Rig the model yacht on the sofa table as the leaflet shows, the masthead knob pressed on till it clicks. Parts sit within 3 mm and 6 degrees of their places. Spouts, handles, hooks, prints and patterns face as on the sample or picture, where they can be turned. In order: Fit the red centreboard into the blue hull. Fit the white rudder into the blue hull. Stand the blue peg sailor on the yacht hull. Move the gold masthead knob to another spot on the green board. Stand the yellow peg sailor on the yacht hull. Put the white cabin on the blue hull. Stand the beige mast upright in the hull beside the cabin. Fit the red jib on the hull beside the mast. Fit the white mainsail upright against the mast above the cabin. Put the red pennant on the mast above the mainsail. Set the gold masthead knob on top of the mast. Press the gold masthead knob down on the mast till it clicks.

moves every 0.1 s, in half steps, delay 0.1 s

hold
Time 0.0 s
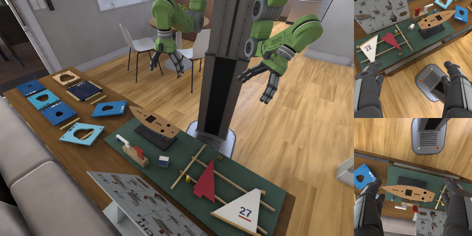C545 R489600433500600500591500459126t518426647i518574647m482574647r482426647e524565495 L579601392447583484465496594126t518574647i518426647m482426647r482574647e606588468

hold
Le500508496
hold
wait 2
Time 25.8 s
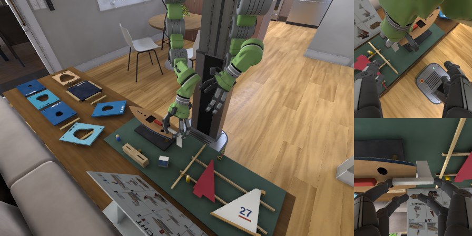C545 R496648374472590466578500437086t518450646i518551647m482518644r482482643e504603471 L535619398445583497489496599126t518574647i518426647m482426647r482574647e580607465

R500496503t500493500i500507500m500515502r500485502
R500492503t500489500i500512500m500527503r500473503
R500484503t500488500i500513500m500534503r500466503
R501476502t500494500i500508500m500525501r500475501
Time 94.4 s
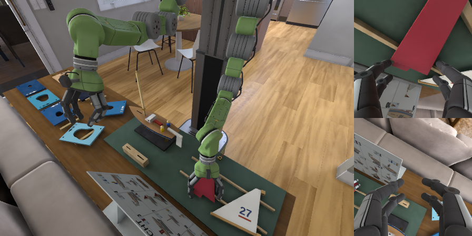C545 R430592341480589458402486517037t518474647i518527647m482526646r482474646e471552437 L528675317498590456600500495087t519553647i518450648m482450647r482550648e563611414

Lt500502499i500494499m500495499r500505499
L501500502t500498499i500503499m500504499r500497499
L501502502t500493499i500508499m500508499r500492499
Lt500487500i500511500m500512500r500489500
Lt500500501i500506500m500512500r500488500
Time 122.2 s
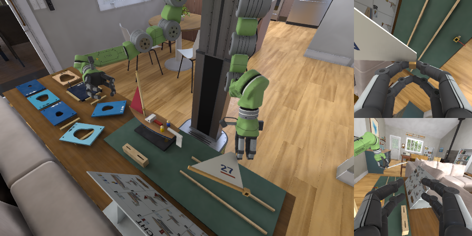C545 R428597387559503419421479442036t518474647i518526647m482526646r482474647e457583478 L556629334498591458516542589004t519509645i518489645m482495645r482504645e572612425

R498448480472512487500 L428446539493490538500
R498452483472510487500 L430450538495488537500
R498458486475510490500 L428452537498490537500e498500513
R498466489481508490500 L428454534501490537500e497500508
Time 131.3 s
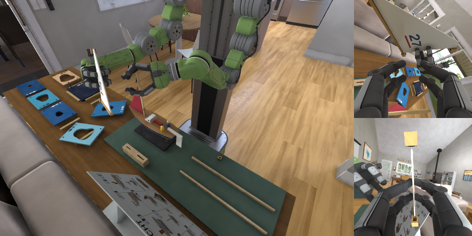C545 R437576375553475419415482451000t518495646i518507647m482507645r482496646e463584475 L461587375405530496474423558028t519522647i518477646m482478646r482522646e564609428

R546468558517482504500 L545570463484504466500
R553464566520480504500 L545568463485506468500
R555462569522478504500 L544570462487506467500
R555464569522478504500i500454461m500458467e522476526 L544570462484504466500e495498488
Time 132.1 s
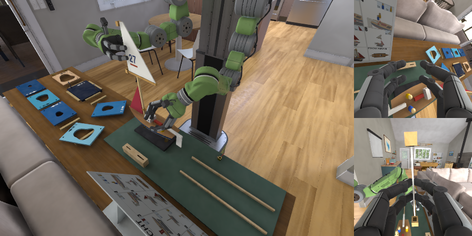C545 R458563402573502432432496427000t518495646i518507647m482507645r482496646e474580487 L480620358429570491449458575028t519522647i518477646m482478646r482522646e563608422

R526500533510488502500e503510503 L542570463484504466500e494502490
R516508518506492500500 L542570463484504466500e494504490
R508510509 L541570461484504466500
R504510505 L542570463485504468500
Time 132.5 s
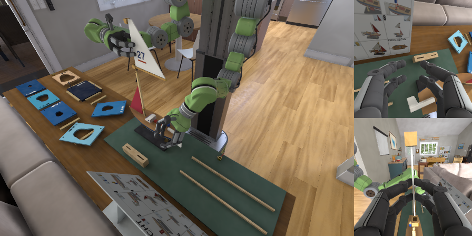C545 R462565407577506437437500423000t518495646i518507647m482507645r482496646e475581488 L489636349447584484444480581028t519522647i518477646m482478646r482522646e562609420

R503506503500498500500 L539564468485504471500
L533554474486504475500
L522538483491502481500
L515522490495500488500
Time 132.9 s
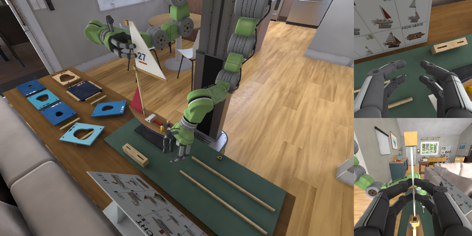C545 R462566407578506437437500422000t518495646i518507647m482507645r482496646e475581488 L496648343463590478445498584028t519522647i518477646m482478646r482522646e561609419

L509510495
L504504499499500498500
hold
hold
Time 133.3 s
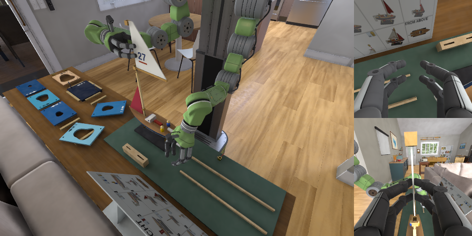C545 R462566407578506437437500422000t518495646i518507647m482507645r482496646e475581488 L497650342465591477445500584028t519522647i518477646m482478646r482522646e561609419

hold
Rt500531477m500459468
L500498503
L498498501
R500500503
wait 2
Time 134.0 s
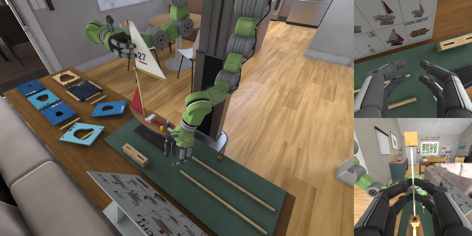C545 R462566407578506437437500422000t518495645i518507647m482508645r482496646e475581488 L497650342465591477445500584028t519522647i518477646m482478646r482522646e561609419

hold
R503500503
R503502503500502500500
R503506503502502499500
R504510502503502500500
R503512500
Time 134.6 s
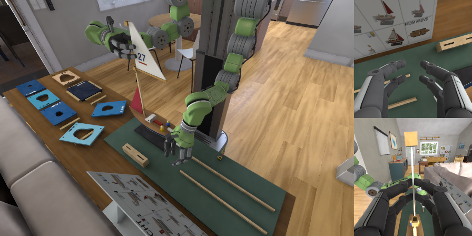C545 R462567407577506437436501423000t518495645i518507647m482508645r482496646e476582489 L497650342465591477445500584028t519522647i518477646m482478646r482522646e561609419

R501516502500500500500
R501520502
R503526503
R503538503
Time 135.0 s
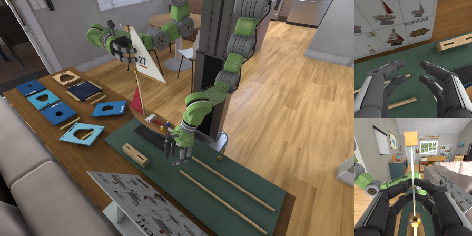C545 R462571407577507436436501423000t518495645i518507647m482508645r482496646e477584489 L497650342465591477445500584028t519522647i518477646m482478646r482522646e561609419

R501552502
R501560502
R501560502
R501562502
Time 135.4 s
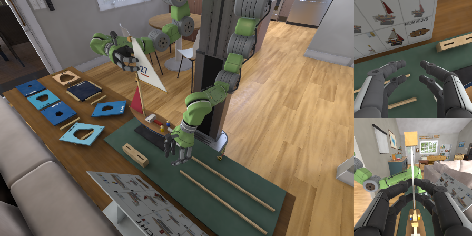C545 R462582407577507436436501423000t518495645i518507647m482508645r482496646e478587490 L497650342465591477445500584028t519522647i518477646m482478646r482522646e561609419

R501564502
R501562502
R501560502
R501556502
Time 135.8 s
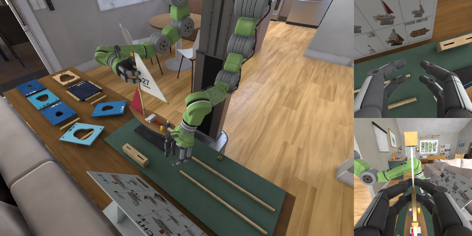C545 R462596407577506437436501423000t518495645i518507647m482508645r482496646e478591490 L497650342465591477445500583028t519522647i518477646m482478646r482522646e561609419

R503550500
R503536500
R501520502
R503508503
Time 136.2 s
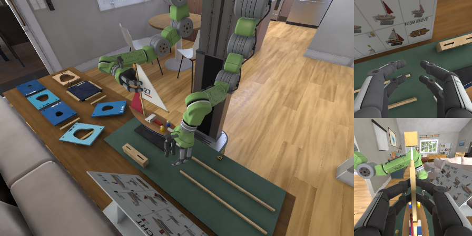C545 R462606407577507437436501423000t518495645i518507647m482508645r482496646e477593490 L497650342465591477445500584028t519522647i518477646m482478646r482522646e561609419

hold
R501498502
hold
hold
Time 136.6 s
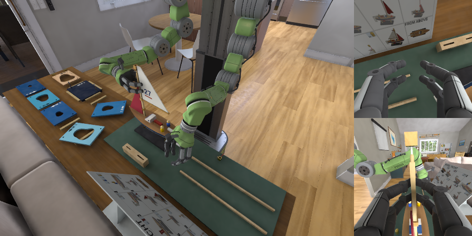C545 R462607407577507436436501423000t518495645i518507647m482508645r482496646e478593490 L497650342465591477445500584028t519522647i518477646m482478646r482522646e561609419

R501500502
R501502502
R501504502
R501506502
R501510502
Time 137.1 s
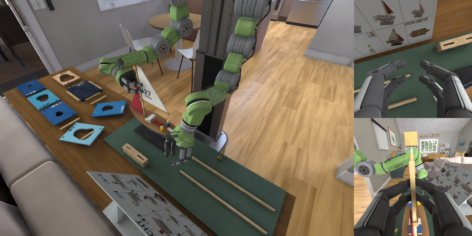C545 R462607407577507436436501423000t518495645i518507647m482508645r482496646e477594490 L497650342465591477445500584028t519522647i518477646m482478646r482522646e561609419

R501512502i500454460m500459469r500542465
R501514502
R501516502
R501516502
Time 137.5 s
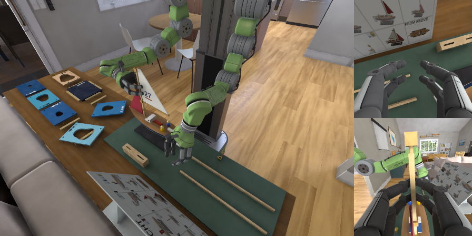C545 R462610407577507437436501423000t518495645i518507647m482508645r482496646e477595489 L497650342465591477445500584028t519522647i518477646m482478646r482522646e561609419

R501518502
R501518502
R501520502
R501522502
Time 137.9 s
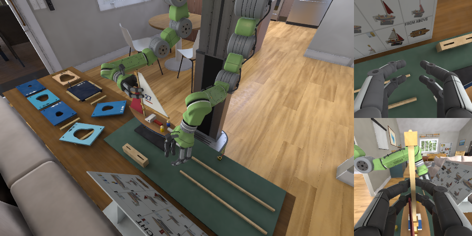C545 R462614407577507437436501423000t518495645i518507647m482508645r482496646e477596489 L497650342465591477445500584028t519522647i518477646m482478646r482522646e561609419

R501522502
R501518502
R501514502
R501508502
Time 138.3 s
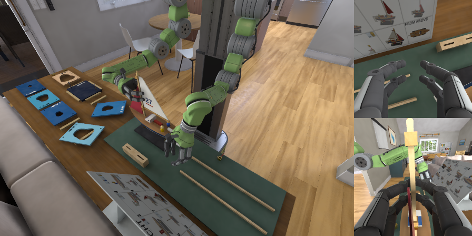C545 R462619407577507437436501423000t518495645i518507647m482507645r482496646e476597489 L497650342465591477445500584028t519522647i518477646m482478646r482522646e561609419

hold
hold
R501500502t500529480i500457465m500462474r500539470
R501502502t500514492i500477487m500481490r500520489
Rt500499500i500499500m500499500r500501500
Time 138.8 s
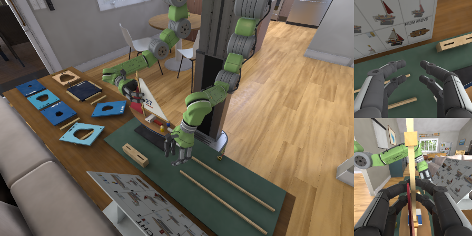C545 R462620407577507436436501423000t518495645i518507647m482508646r482495646e476597488 L497650342465591477445500584028t519522647i518477646m482478646r482522646e561609419

Rt500499500i500501500m500501500r500499500
Rt500499500i500501500m500501500r500499500
Rt500499499i500501499m500501499r500499499
R497496505t500497499i500503499m500503499r500497499
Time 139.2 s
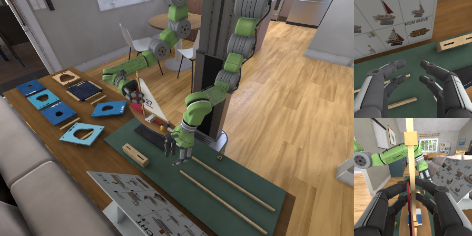C545 R462620407577507436436501423002t518492646i518509647m482510646r482493647e476597488 L497650342465591477445500583028t519522647i518477646m482478646r482522646e561609419

R492490509t500489500i500511499m500510500r500488499
R485482516t500485501i500515500m500515501r500483500
R479476521t500487501i500514500m500513501r500485501
R471470525i500508500
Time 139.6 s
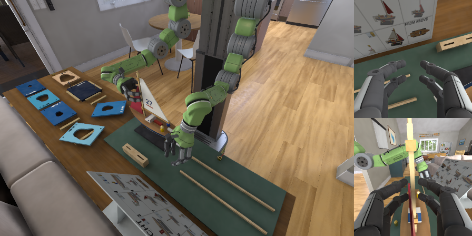C545 R459617410577507436436501423029t518477646i518523647m482523646r482478646e475595489 L497650342465591477445500584028t519522647i518477646m482478646r482522646e561609419

R467466529t500497500m500503500
R463464530
R460466527500500500500t500499500
R449470521500504500500
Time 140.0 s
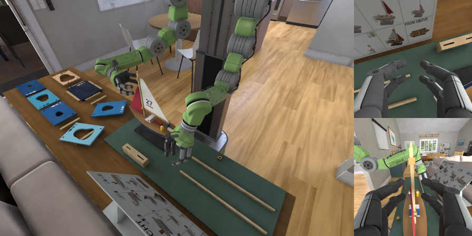C545 R450610415577507436436501423036t518474646i518526646m482526647r482475647e470591490 L497650342465591477445500584028t519522647i518477646m482478646r482522646e561609419

R438476515500508500500
R424482508500512500500
R410488504500518500500
R403496508500522500500
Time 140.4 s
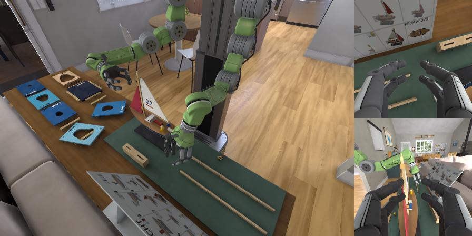C545 R434606417571507430429501429036t518474646i518526646m482526647r482475647e460588489 L497650342465591477445500584028t519522647i518477646m482478646r482522646e561609419

R401500518501524502500
R403504532501526502500
R409504545500528503500
R418506561498528501500
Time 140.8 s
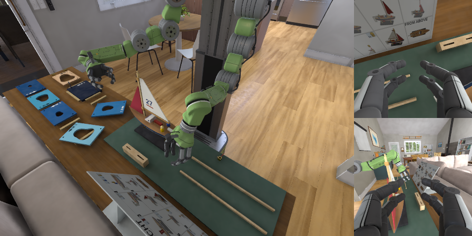C545 R412607423557507418418501443036t518474646i518526646m482526647r482475647e450586492 L497650342465591477445500584028t519522647i518477646m482478646r482522646e561609419

R427504572500526500500
R440504571501524502500
R455502564501520502500
R471500549500512500500
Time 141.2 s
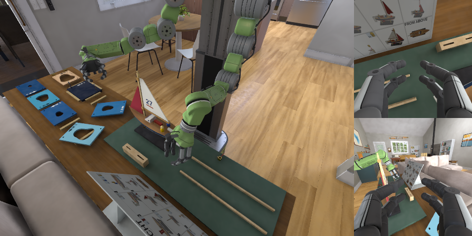C545 R398608437542507410409501458036t518474646i518526646m482526647r482475647e446585500 L497650342465591477445500584028t519522647i518477646m482478646r482522646e561609419

R484498533500508500500
R495498515
hold
hold
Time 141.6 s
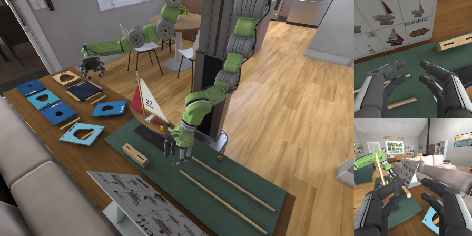C545 R395608442539507408408501461036t518474646i518526646m482526647r482475647e446585502 L497650342465591477445500583028t519522647i518477646m482478646r482522646e561609419

hold
hold
R504496499
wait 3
B499502505
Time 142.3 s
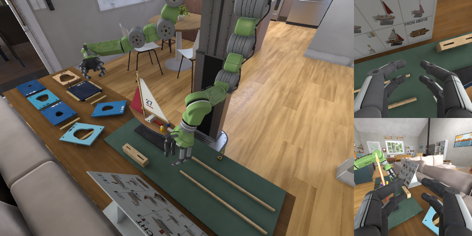C545 R395608441539507408408501461036t518474646i518526646m482526647r482475647e446585502 L497650342465591477445500584028t519522647i518477646m482478646r482522646e561609419

B495510518
B489520536
B484528551
B481532559
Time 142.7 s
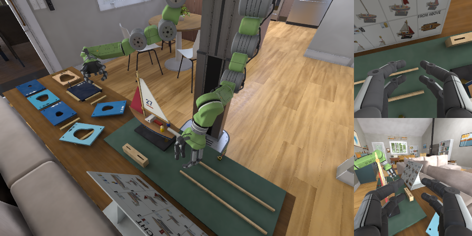C545 R408609426547507412412501453036t518474646i518526646m482526647r482475647e454585491 L518650337468591474437501578028t519522647i518477646m482478646r482522646e576609419

B481532558
B484528549
B490519534
B496508516
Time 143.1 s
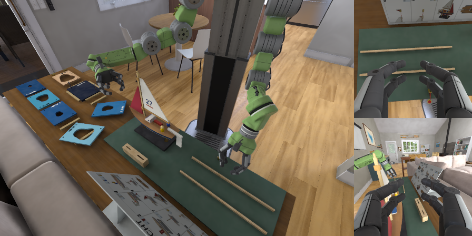C545 R435607404560507420420500440036t518474646i518526646m482526647r482475647e468585475 L557650332471591469427499568028t519522647i518477646m482478646r482522646e599609422

hold
hold
hold
hold
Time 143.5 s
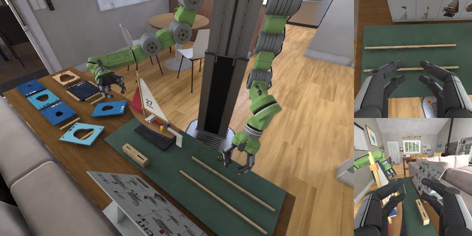C545 R432609403560507420420501440036t518474646i518526646m482526647r482475647e468585475 L555650332472591469426500568028t519522647i518477646m482478646r482522646e599609422

hold
hold
hold
hold
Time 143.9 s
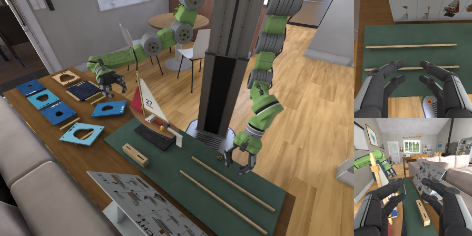C545 R435608403560507420420501440036t518474646i518526646m482526647r482475647e468585474 L557650332472591469426500567028t519522647i518477646m482478646r482522646e600609422

hold
L499504512t500499500i500501500m500501500r500499500
L501508524t500497499i500503499m500504499r500496499
L500516540t500493498i500508498m500509497r500491497
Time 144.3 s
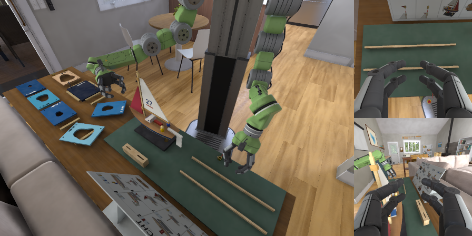C545 R434608403560507420420501440036t518474646i518526646m482526647r482475647e468585475 L556651334472591469426500567026t519521646i518478646m482479646r482521646e600610424

L495522556t500499500i500500501m500501500r500499500
L492532572t500503501i500498501m500497501r500503501
L491536579t500504501
L493542578
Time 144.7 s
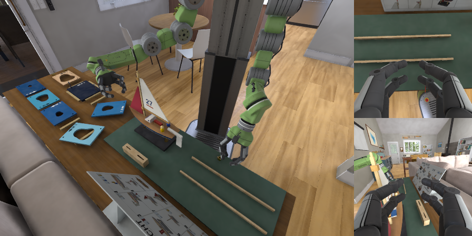C545 R434608403560507420420501440036t518474646i518526646m482526647r482475647e468585475 L554657348472591469426500567025t519520646i518479646m482480646r482520646e604613437

L495544568
L498542548
L500536531
L499528516
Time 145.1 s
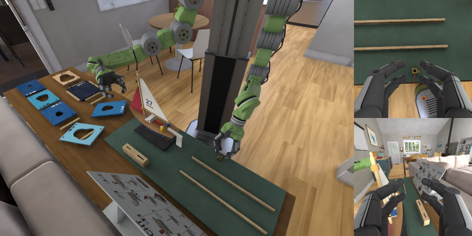C545 R434608403560507420420501440036t518474646i518526646m482526647r482475647e468585474 L553666359472591469426500567026t519521646i518479646m482479646r482521646e608615446

L501520506
L501510502
hold
hold
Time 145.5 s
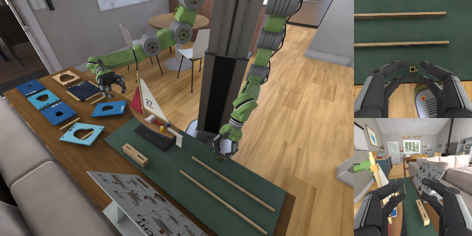C545 R434608403560507420420501440036t518474646i518526646m482526647r482475647e468585474 L553669360472591469426500567026t519521646i518479646m482479646r482521646e608615447

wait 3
L504498498
hold
L504498500
hold
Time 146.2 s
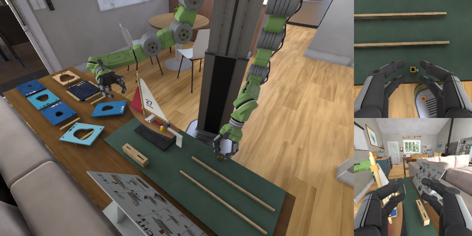C545 R434608403560507420420501440036t518474646i518526646m482526647r482475647e468585474 L553669360472591469426500568026t519521646i518479646m482479646r482521646e608615447

L503500501
Lt500498500i500502500m500502500r500498500
L501510502499502503500t500495500i500504500m500504500r500496500
L501522502
L502528504498502501500t500495500i500504500m500504500r500496500
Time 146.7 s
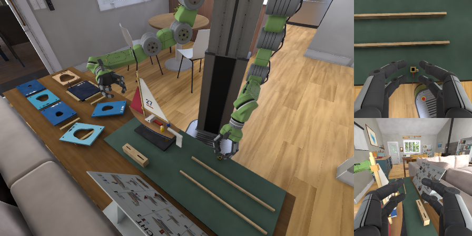C545 R434608403560507420420501440036t518474646i518526646m482526647r482475647e468585475 L553670360471591469427500568020t519518646i518481646m482482646r482518646e608615447

L502526504t500496500i500504500m500504500r500496500
L503520501i500504500m500504500r500496500
L503512501t500497499i500504499m500504499r500496499
L503506501t500490496i500514495m500514495r500486495
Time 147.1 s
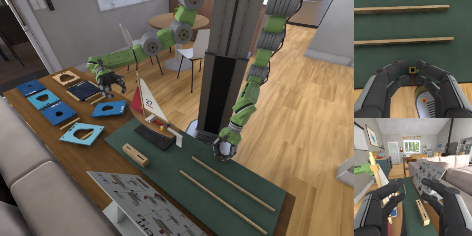C545 R434608403560507420420501440036t518474646i518526646m482526647r482475647e468585475 L553675360471590469427500569011t519513646i518486646m482486646r482514646e609616447

Lt500499500i500502500m500502500r500498500
Lt500495498i500507497m500507497r500492497
Lt500505503i500494503m500494503r500506503
Lt500503501i500496502r500505502
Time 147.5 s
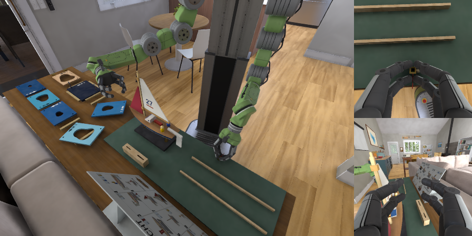C545 R434608403560507420420501440036t518474646i518526646m482526647r482475647e468585475 L553676360471590469427500569000t519508644i518493644m482492644r482507644e609616447

L503500501t500499502i500500503m500496502r500504502
L503502501i500503501
Lt500496500i500505500
L501500502t500499499i500502499m500502499r500499499
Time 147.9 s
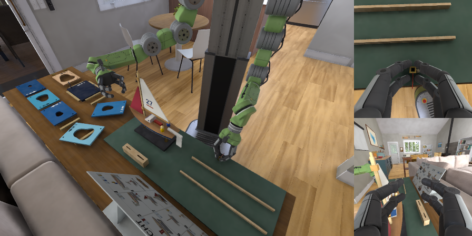C545 R434608403560507420420501440036t518474646i518526646m482526647r482475647e468585474 L553676360471590469427500568001t519508647i518491647m482487647r482512647e609616447

Lt500496498i500507497m500508497r500492497
Lt500491496i500513494m500514494r500486494
Lt500487493i500519490m500519491r500481491
Lt500494498i500508497m500506498r500494498
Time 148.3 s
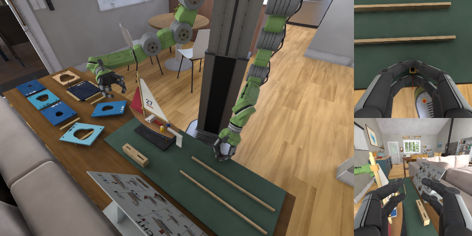C545 R434608403560507420420501440036t518474646i518526646m482526647r482475647e468585474 L553676360471590469427500569000t519506646i518494646m482493645r482507645e609616447

Lt500498499i500503498m500501500r500499500
Lt500499499i500502499
Lt500499499
hold
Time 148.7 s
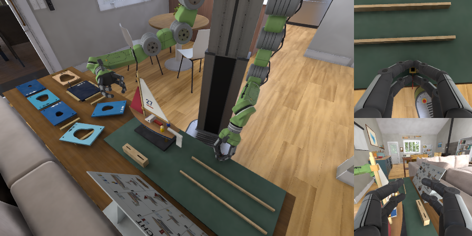C545 R434608403560507420420501440036t518474646i518526646m482526647r482475647e468585475 L553676360471590469427500569000t519507646i518494646m482492645r482508645e609616448

hold
L503494501
L503488501
L497474504500502500500
L490460507500506500500
